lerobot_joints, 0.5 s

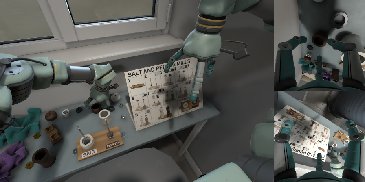R joints 120 63 -84 124 -113 139 103, 336 -303 333, 0 0 -100, 0 100 0, 142, tips 0 -82 147, 71 41 147, -71 41 147. L joints 99 -4 -124 72 -114 86 -80, 584 13 66, 25 29 -92, -61 -69 -38, 68, tips 0 34 147, 40 -23 147, -40 -23 147. Torso joints 327. Base. Head -21 44. Camera 103 -32 585, 67 -26 -70, -36 -93 0
{"right_j1.pos": 119.6, "right_j2.pos": 63.1, "right_j3.pos": -83.7, "right_j4.pos": 124.0, "right_j5.pos": -112.7, "right_j6.pos": 139.1, "right_j7.pos": 103.5, "right_grip.pos": 100, "right_thumb_x.pos": 0.0, "right_thumb_y.pos": -81.8, "right_thumb_z.pos": 146.7, "right_index_x.pos": 70.7, "right_index_y.pos": 40.8, "right_index_z.pos": 146.7, "right_middle_x.pos": -70.7, "right_middle_y.pos": 40.8, "right_middle_z.pos": 146.7, "left_j1.pos": 99.3, "left_j2.pos": -4.0, "left_j3.pos": -124.2, "left_j4.pos": 72.5, "left_j5.pos": -114.5, "left_j6.pos": 85.9, "left_j7.pos": -79.9, "left_grip.pos": 48, "left_thumb_x.pos": 0.0, "left_thumb_y.pos": 33.6, "left_thumb_z.pos": 147.0, "left_index_x.pos": 40.2, "left_index_y.pos": -23.0, "left_index_z.pos": 146.6, "left_middle_x.pos": -40.3, "left_middle_y.pos": -23.1, "left_middle_z.pos": 147.1, "t1.pos": 326.8, "forward.pos": 0.0, "left.pos": 0.0, "turn_left.pos": 0.0, "pan.pos": -21.0, "tilt.pos": 44.1}

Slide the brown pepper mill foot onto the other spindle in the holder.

{"right_j1.pos": 119.6, "right_j2.pos": 63.1, "right_j3.pos": -83.7, "right_j4.pos": 123.9, "right_j5.pos": -112.7, "right_j6.pos": 139.1, "right_j7.pos": 103.5, "right_grip.pos": 100, "right_thumb_x.pos": 0.0, "right_thumb_y.pos": -81.8, "right_thumb_z.pos": 146.7, "right_index_x.pos": 70.7, "right_index_y.pos": 40.8, "right_index_z.pos": 146.8, "right_middle_x.pos": -70.7, "right_middle_y.pos": 40.8, "right_middle_z.pos": 146.8, "left_j1.pos": 97.8, "left_j2.pos": -4.5, "left_j3.pos": -124.7, "left_j4.pos": 71.5, "left_j5.pos": -115.1, "left_j6.pos": 85.1, "left_j7.pos": -79.4, "left_grip.pos": 45, "left_thumb_x.pos": 0.0, "left_thumb_y.pos": 28.0, "left_thumb_z.pos": 146.6, "left_index_x.pos": 40.2, "left_index_y.pos": -23.3, "left_index_z.pos": 146.6, "left_middle_x.pos": -40.2, "left_middle_y.pos": -23.4, "left_middle_z.pos": 147.0, "t1.pos": 326.7, "forward.pos": 0.1, "left.pos": -0.1, "turn_left.pos": 0.0, "pan.pos": -21.0, "tilt.pos": 44.1}
